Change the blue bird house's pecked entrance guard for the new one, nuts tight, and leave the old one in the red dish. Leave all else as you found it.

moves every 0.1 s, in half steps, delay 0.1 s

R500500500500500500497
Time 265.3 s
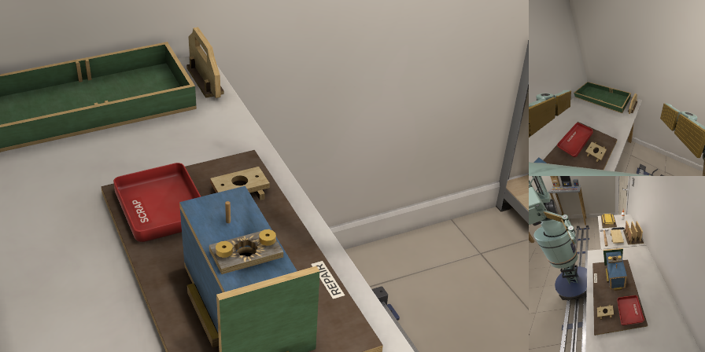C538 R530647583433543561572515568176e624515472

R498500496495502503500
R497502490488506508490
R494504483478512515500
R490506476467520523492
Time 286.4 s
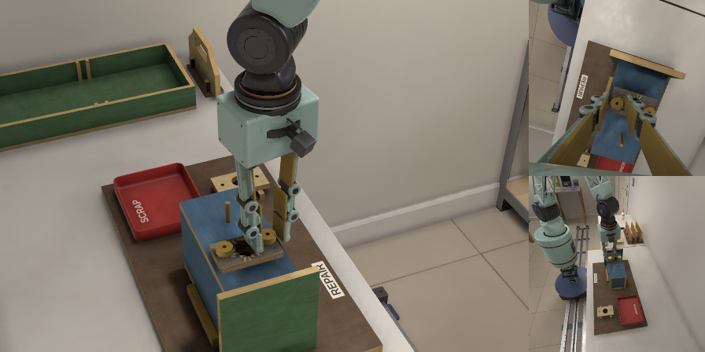C538 R501723499500600500408500461035e558537479

R500500500500580500500
R500500500500580500500
R500500500500580500500
R500500500500580500500
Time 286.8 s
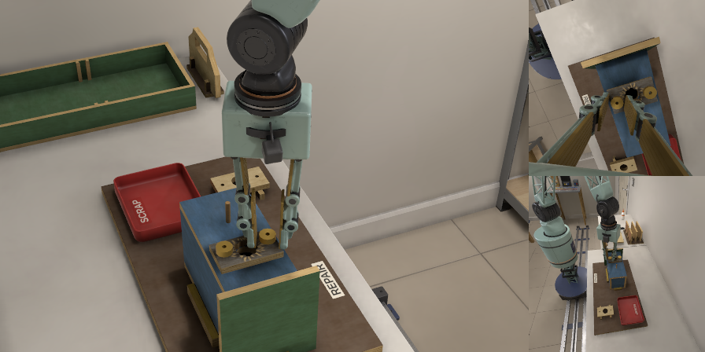C538 R501723499500600500402500521035e558537479

R500500500500580500500
R500500500500580500500
R500500500500582500500
R500500500500580500500
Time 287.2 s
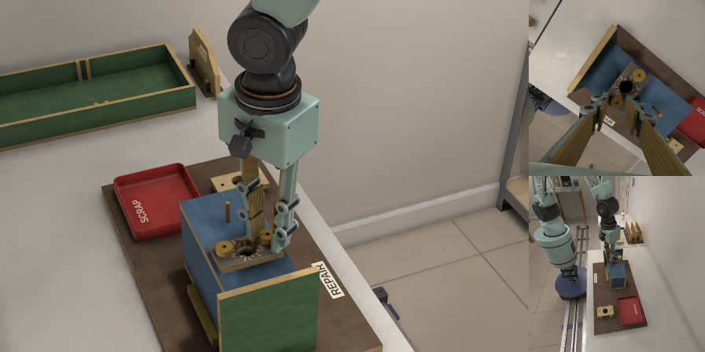C538 R501723499500600500432500574035e558537479

R500500500500580500500
R500500500500580500500
R500500500500580500500
R500500500500564500500
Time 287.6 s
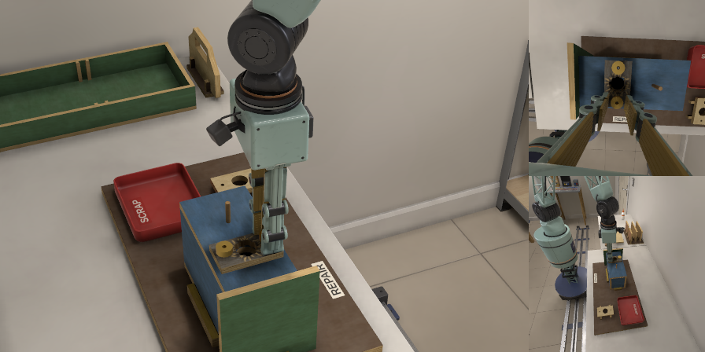C538 R501723499500600500479500598035e558537479

R500500500500534500500
hold
hold
R500500500500498500475
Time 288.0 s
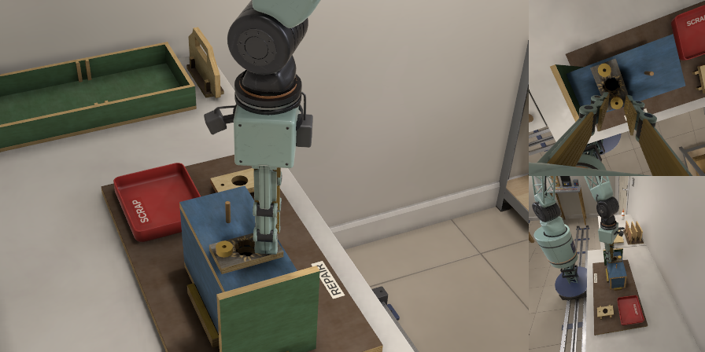C538 R501723499500600500510500600035e558537479

R499500498500494500500
R500500500500466500500
R500498500500436500500
R500498500500422500500
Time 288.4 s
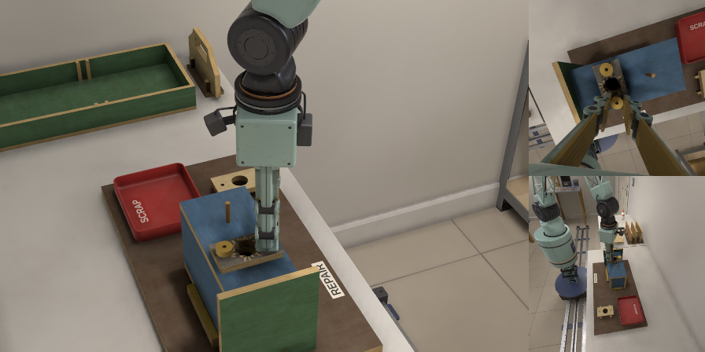C538 R501723499500600500492500600024e558537479

R500498500500420500500
R500498500500420500500
R500498500500420500500
R500498500500420500500
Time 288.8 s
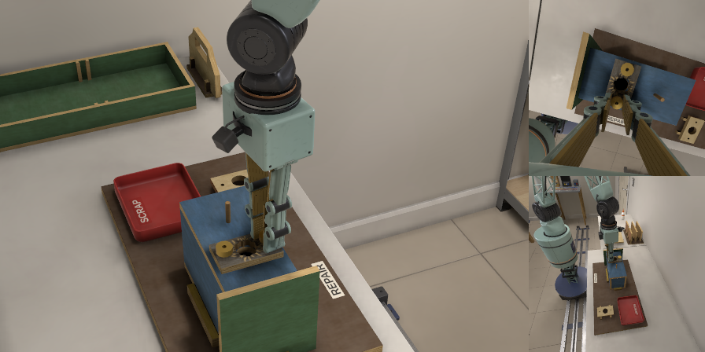C538 R501723499500600500437500577024e558537479

R500498500500422500500
R500498500500422500500
R500498500500420500500
R500498500500420500500
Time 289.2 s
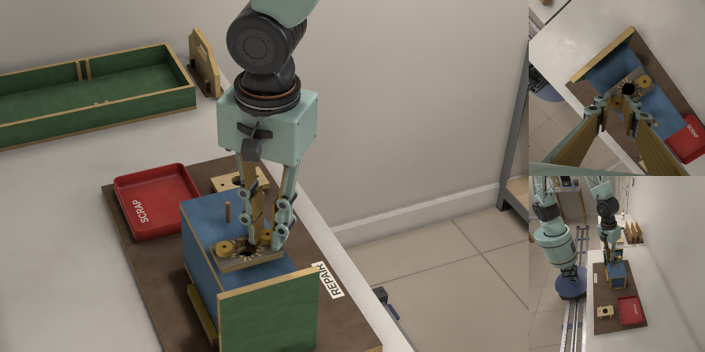C538 R501723499500600500404500528024e558537479

R500498500500420500500
R500498500500420500500
R500498500500420500500
R500498500500422500500
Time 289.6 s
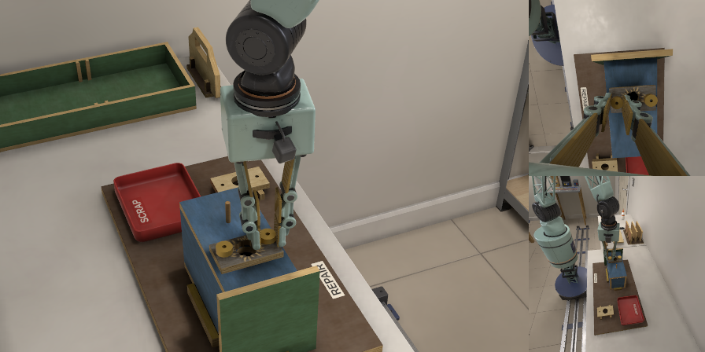C538 R501723499500600500405500468024e558537479

R500498500500422500500
R500498500500420500500
R500498500500420500500
R500498500500420500500
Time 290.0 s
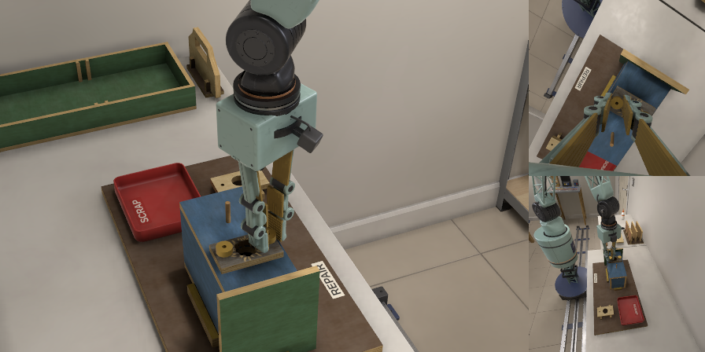C538 R501723499500600500440500420024e558537479

R500498500500420500500
R500498500500420500500
R500498500500420500500
R500498500500422500500
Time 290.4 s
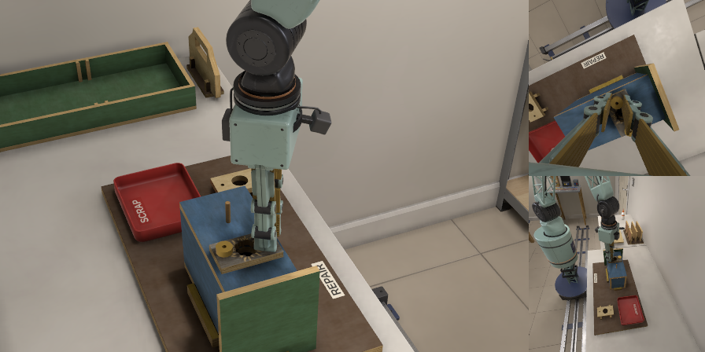C538 R501723499500600500497500400024e558537479

R500498500500422500500
R500498500500420500500
R500498500500420500500
R500498500500420500500
